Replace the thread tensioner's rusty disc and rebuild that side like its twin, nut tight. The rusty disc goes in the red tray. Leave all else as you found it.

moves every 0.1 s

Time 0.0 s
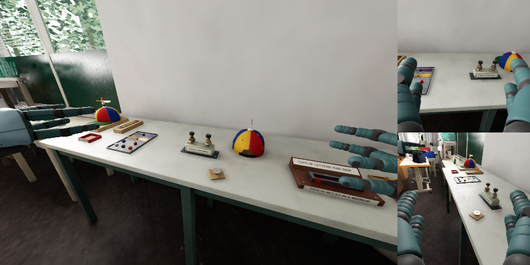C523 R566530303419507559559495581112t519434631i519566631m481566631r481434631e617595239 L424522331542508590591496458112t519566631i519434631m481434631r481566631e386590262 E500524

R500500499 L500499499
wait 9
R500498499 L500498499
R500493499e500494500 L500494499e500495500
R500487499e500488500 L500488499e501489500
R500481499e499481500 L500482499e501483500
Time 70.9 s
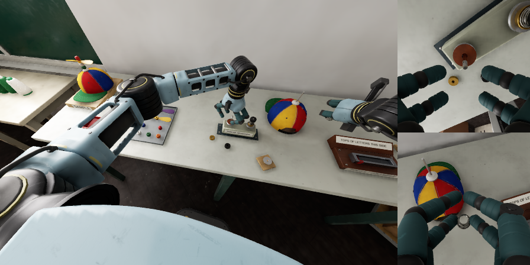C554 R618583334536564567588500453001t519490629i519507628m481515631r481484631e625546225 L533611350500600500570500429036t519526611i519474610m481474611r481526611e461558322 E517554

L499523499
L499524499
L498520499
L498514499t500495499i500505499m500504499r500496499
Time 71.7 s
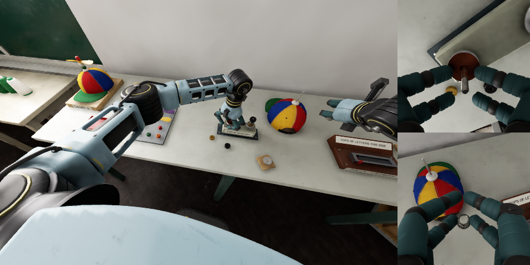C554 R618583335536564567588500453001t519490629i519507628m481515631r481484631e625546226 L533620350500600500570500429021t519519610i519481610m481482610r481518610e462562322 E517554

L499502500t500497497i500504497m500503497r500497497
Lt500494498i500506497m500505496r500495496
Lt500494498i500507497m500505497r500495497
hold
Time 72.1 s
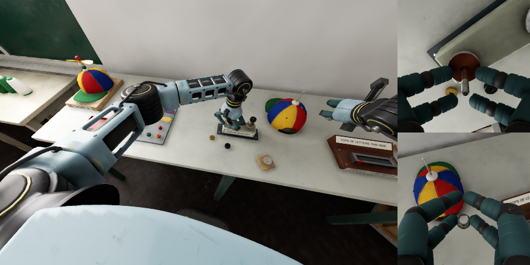C554 R618583335536564567588500453001t519490629i519507628m481515631r481484631e626546226 L533620350500600500570500429021t519519609i519481609m481486606r481514606e462562321 E517554

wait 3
L499500500
L499498500
L499494500
L499488500
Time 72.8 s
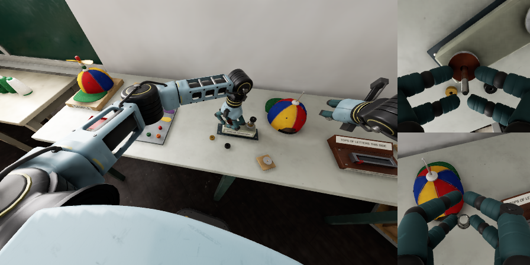C554 R618583335536565567588500453001t519490629i519507628m481515631r481484631e625546226 L533620350500600500570500429021t519519609i519481609m481488606r481512606e462562321 E517554

L499479500
L498471500
L498466500
L497464501
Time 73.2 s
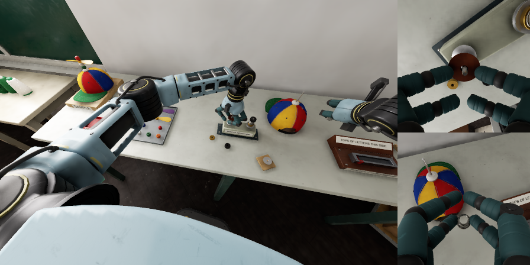C554 R618583334536564567588500453001t519490629i519507628m481515631r481484631e625546226 L533612350500600500570500429021t519519610i519481609m481488606r481512606e461559322 E517554

L487465505500499500500
L475468511500498500500t500495497i500506496m500499501r500501501
L459475517500497500500t500496498i500506497
L447482522500496500500t500496497i500506496
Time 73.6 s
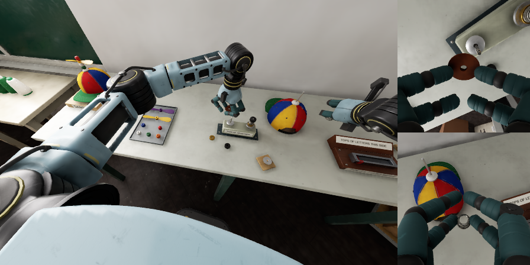C554 R618583334536565567588500453001t519490629i519507628m481515631r481484631e625546226 L526601353500600500571500430021t519519609i519481609m481488606r481512606e455554324 E517554

L440488523500495500500t500495497i500507496
L437493522500494500500m500501499r500499499
L436495520500494501500
L435497519499493501500
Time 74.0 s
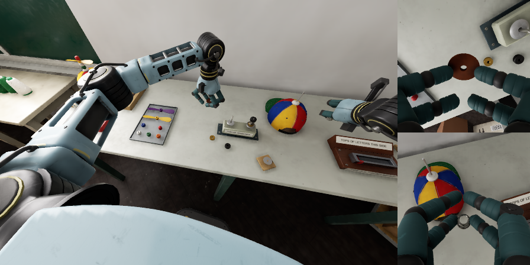C554 R618583334536564567588500453001t519490629i519507628m481515631r481484631e626546225 L506598361500600501576500435021t519518609i519481609m481488606r481512606e439553324 E517554

L434499517499493501500
L434500516500493500500
L434501514500493500500
L434502512500493501500
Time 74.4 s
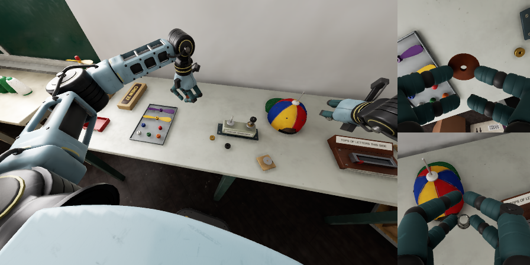C554 R618583334536564567588500453001t519490629i519507628m481515631r481484631e626546225 L484598367501600500581500441021t519518609i519481609m481488605r481512605e423553321 E517554

L434502510500492501500
L433503509500492501500
L433504508500492500500
L433505507500492501500
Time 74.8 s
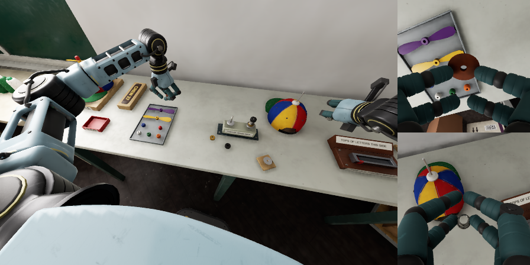C554 R618583334536564567588500453001t519490629i519507628m481515631r481484631e626546225 L462599371500600500586500449021t519518609i519481609m481488605r481512605e409554315 E517554

L433505505500492501500
L433505504500492501500
L433506502500492500500
L434507501500492500500
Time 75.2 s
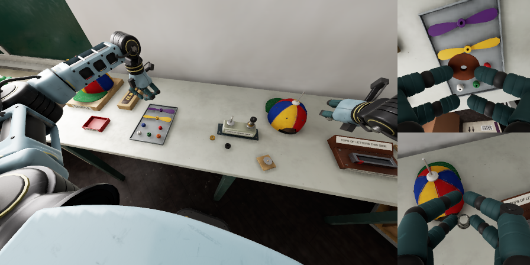C554 R618583334536564567588500453001t519490629i519507628m481515631r481484631e626546225 L439601372500600500590499457021t519518609i519481609m481488605r481512605e399554307 E517554

L434507500500493501500
L434508498500493501500
L434509497500493501500
L434510496501492501500
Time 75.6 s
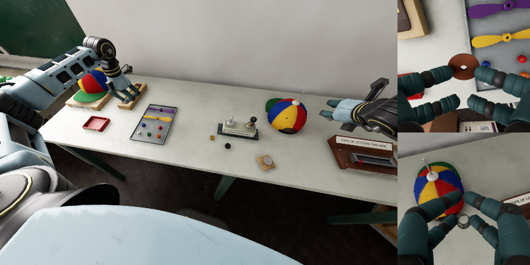C554 R618583334536564567588500453001t519490629i519507628m481515631r481484631e626546225 L416604373501600499594499465021t519518609i519481609m481488605r481512605e392553300 E517554

L434511494501493501500
L435511493501493501500
L436512491500494501500
L436513490500494501500
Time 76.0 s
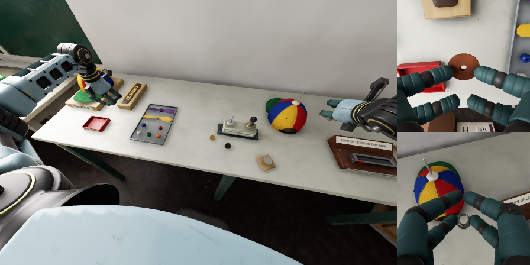C554 R618583335536564567588500453001t519490629i519507628m481515631r481484631e626546226 L394608371500600500596500473021t519518609i519481609m481488605r481512605e388553294 E517554

L437516488500494501500
L438518487500494501500
L445520486500495501500
L454522487501496500500
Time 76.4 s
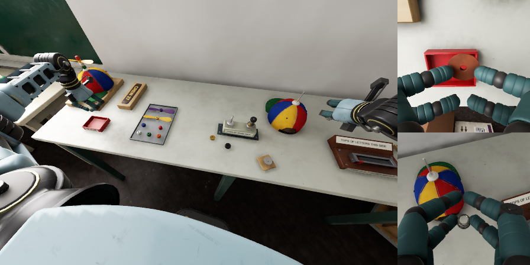C554 R618583335536564567588500453001t519490629i519507628m481515631r481484631e626546226 L373615367500600499598499480021t519518609i519481609m481488605r481512605e387554292 E517554

L469520490
L482516494501498501500i500508495
L492510497
hold
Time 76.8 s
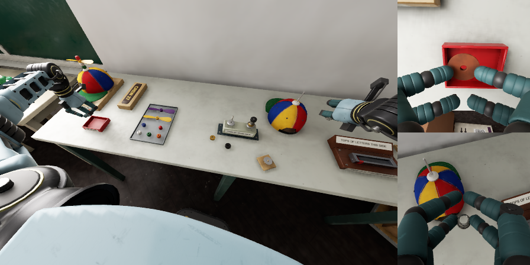C554 R618583335536564567588500453001t519490629i519507628m481515631r481484631e626546226 L364621365500600500598500483021t519518609i519481609m481488605r481512605e387555292 E517554

hold
hold
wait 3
L503498499
hold
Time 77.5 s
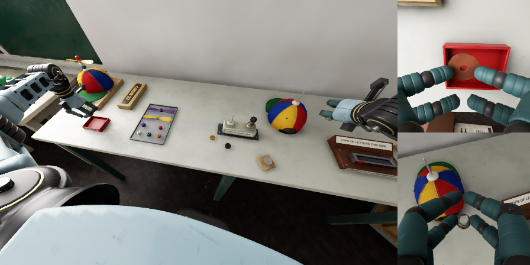C554 R618583335536564567588500453001t519490629i519507628m481515631r481484631e626546226 L364621365500600500599500483021t519518609i519481609m481488605r481512605e387555292 E517554

hold
hold
L501499498
hold
hold
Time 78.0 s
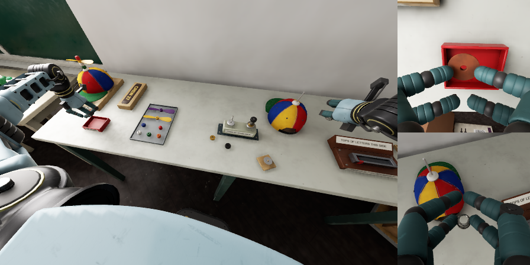C554 R618583335536564567588500453001t519490629i519507628m481515631r481484631e626546226 L365621365500600500599500483021t519518609i519481609m481488605r481512605e386555291 E517554

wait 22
L501501499
L502505498
L504510495500501500500
L507515492
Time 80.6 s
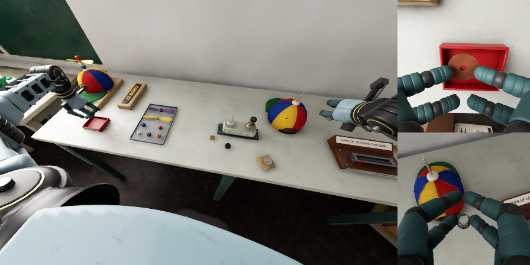C554 R618583335536564567588500453001t519490629i519507628m481515631r481484631e626546226 L365623364500600500598500483021t519518609i519481609m481488605r481512605e386555291 E517554

L508518491
L508521490500501500500
L506522493
L504521496
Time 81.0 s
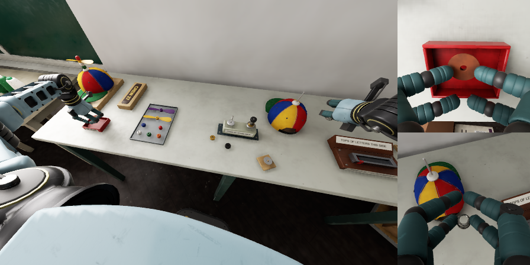C554 R618583335536564567588500453001t519490629i519507628m481515631r481484631e626546226 L368630362500600500598500481021t519518609i519481609m481488605r481512605e385555289 E517554

L501517498
L501512499
L500506499
L500502499
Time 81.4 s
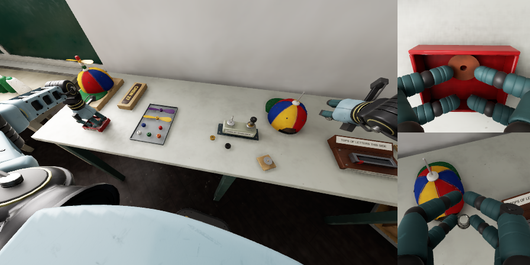C554 R618583335536564567588500453001t519490629i519507628m481515631r481484631e626546226 L368635361500600500598500481021t519518609i519481609m481488605r481512605e386557290 E517554

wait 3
Lt500496498
Lt500498499i500504498
Lt500501500i500499500
Lt500503500i500497500m500497500r500503500
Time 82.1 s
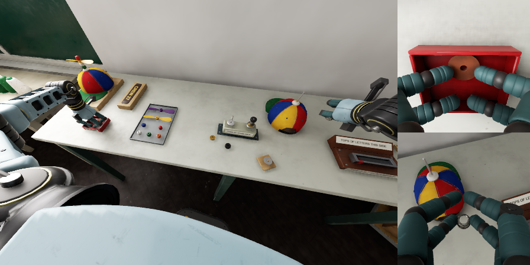C554 R618583335536564567588500453001t519490629i519507628m481515631r481484631e626546226 L368635361500600500598500481021t519519609i519481609m481488605r481512605e386557290 E517554

L501496499t500505500i500495500m500495500r500505500
L501492499t500505500i500495500m500491502r500509502
L500485499t500502500i500497500m500492503r500508503
L501478499t500503501i500497501m500491504r500509504
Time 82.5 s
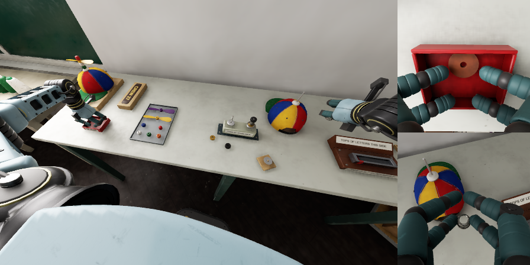C554 R618583335536564567588500453001t519490629i519507628m481515631r481484631e626546226 L368633361500600500598500481031t519524609i519476610m481481607r481519607e386556290 E517554

L506468500500501500500i500497501m500493503r500507503
L514460501500502500500m500495502r500505502
L526456503500504500500m500497502r500503502
L539456504500505499500
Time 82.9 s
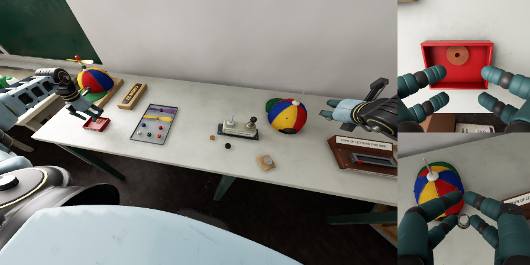C554 R618583335536564567588500453001t519490629i519507628m481515631r481484631e626546226 L372621362500600500598501479036t519526610i519474610m481475610r481525610e384553287 E517554

L550461504499505499500
L556465503499505500500
L561471502500506500500
L562474500500506500500
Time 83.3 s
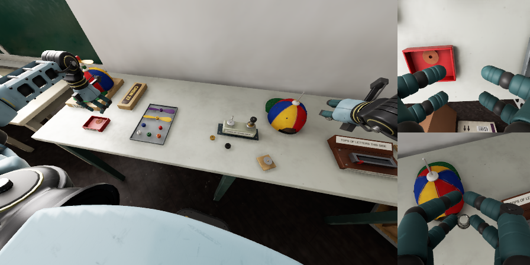C554 R618583335536564567588500453001t519490629i519507628m481515631r481484631e626546226 L389609364499600500596501473036t519526610i519474610m481474611r481526611e384552287 E517554

L564477498500507499500
L564479496499507499500
L565482494499507499500
L566483492499507499500e510500518
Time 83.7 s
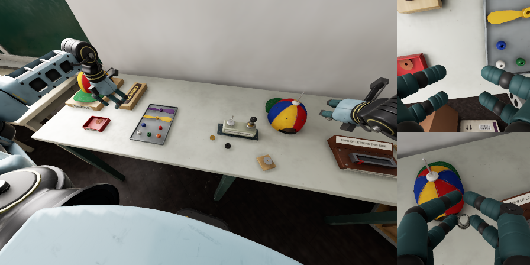C554 R618583335536564567588500453001t519490629i519507628m481515631r481484631e626546226 L411602363499600500594501465036t519526610i519474610m481474611r481526611e386552291 E517554

L566485490500508499500
L565485488500508499500
L565487487500508499500
L564488485499508499500
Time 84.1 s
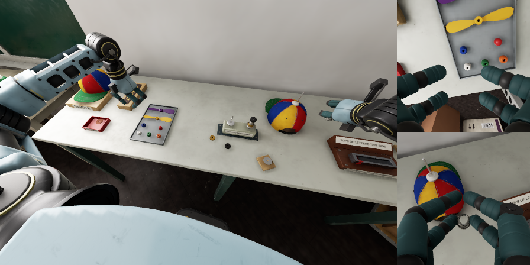C554 R618583335536564567588500453001t519490629i519507628m481515631r481484631e626546226 L433597360499600500590501457036t519526610i519474610m481474611r481526611e390553297 E517554

L564489484499508499500
L564489482499508499500e523500526
Re500499501 L563489480500508499500e525499526
L562490479500509499500
